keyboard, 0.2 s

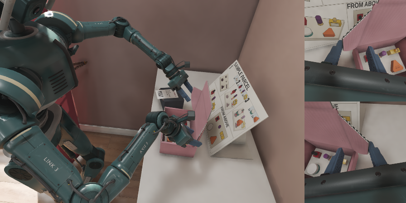R 193 610 515, 73 64 23, 31 -1 -95, 55. L 215 611 778, 67 65 -37, -50 2 -87, 54. Base. Camera 764, 3 65 76, 100 -5 0

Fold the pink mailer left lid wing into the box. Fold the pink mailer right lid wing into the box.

R> a12 w9 e6 j2 x35 L> a14 s7 i1 q6 j2 x34
